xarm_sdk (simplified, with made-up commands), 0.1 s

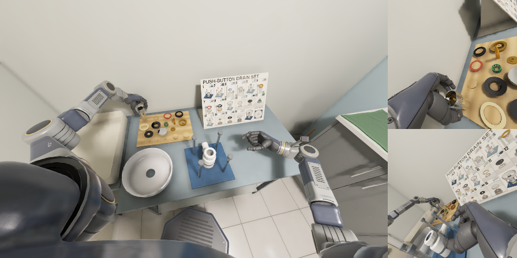R 477 -149 150, -42 90 -14, 90 43 0, 28, tips 15 17 124, 15 76 125, 7 44 74, -10 40 66, -22 39 59. L 613 479 98, 0 0 -100, -94 35 0, 52, tips 15 -13 125, 23 -80 125, 6 -81 125, -10 -40 66, -22 -39 60. Base. Head 13 52. Camera 108 18 664, 60 14 -79, 23 -97 0
right.set_servo_cartesian([477.3, -148.5, 150.4, -179.5, -81.9, 114.8])
right.set_gripper_position(246)
right.move_thumb(14.7, 17.1, 124.3)
right.move_index(15.2, 76.1, 125.1)
right.move_middle(6.6, 43.5, 74.0)
right.move_ring(-9.9, 39.9, 65.8)
right.move_little(-21.6, 39.4, 59.2)
left.set_servo_cartesian([613.4, 479.1, 98.3, 180.0, -0.1, -110.3])
left.set_gripper_position(460)
left.move_thumb(15.0, -13.4, 124.5)
left.move_index(23.5, -80.1, 125.3)
left.move_middle(5.9, -80.5, 124.9)
left.move_ring(-9.9, -39.8, 66.1)
left.move_little(-21.6, -39.1, 59.9)
base.move(0.0, 0.0, 0.0)
head.move(13.2, 51.6)

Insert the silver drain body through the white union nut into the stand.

right.set_servo_cartesian([476.9, -148.6, 150.6, -179.8, -82.0, 115.1])
right.set_gripper_position(242)
right.move_thumb(14.8, 16.9, 124.9)
right.move_index(15.2, 76.4, 124.9)
right.move_middle(6.6, 43.5, 74.1)
right.move_ring(-9.9, 39.8, 65.8)
right.move_little(-21.6, 39.5, 59.1)
left.set_servo_cartesian([613.4, 479.7, 98.3, 180.0, 0.1, -110.3])
left.set_gripper_position(451)
left.move_thumb(15.0, -15.3, 124.5)
left.move_index(23.5, -78.2, 125.3)
left.move_middle(5.9, -78.6, 124.8)
left.move_ring(-9.9, -39.6, 65.6)
left.move_little(-20.5, -39.1, 59.3)
